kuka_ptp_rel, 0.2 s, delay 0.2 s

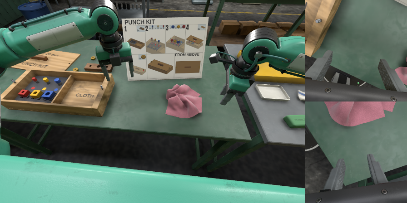R joints 99 56 -94 123 -84 90 -9, 472 -235 929, 0 1 -100, 97 -23 -1, 40. L joints 91 44 -79 114 96 -101 92, 512 176 968, -1 0 -100, 35 -94 0, 84. Torso joints 538. Base. Head 6 53. Camera 128 7 1321, 60 6 -80, 10 -100 0

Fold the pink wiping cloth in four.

R: PTP_REL {A1 -0.91, A2 -3.96, A3 -1.23, A4 -4.41, A5 -1.11, A6 -1.57, A7 0.37}
L: PTP_REL {A1 -0.64, A2 -6.51, A3 -2.00, A4 -0.82, A5 -1.56, A6 1.65, A7 1.02}
L: GRIP(57.8)
